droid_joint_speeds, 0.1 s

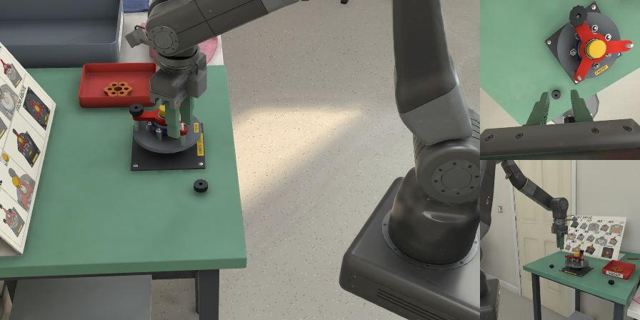R joints -24 29 91 0 59 19, 500 122 965, 0 0 -100, 9 -100 0, 34. Torso joints 432. Base. Camera -81 912 1705, 38 -66 -64, -85 -52 3

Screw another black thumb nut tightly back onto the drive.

[-0.12, -0.10, 0.32, 0.02, -0.24, -2.02, 0.69, 0.000, 0.000, 0.000, 0.00]
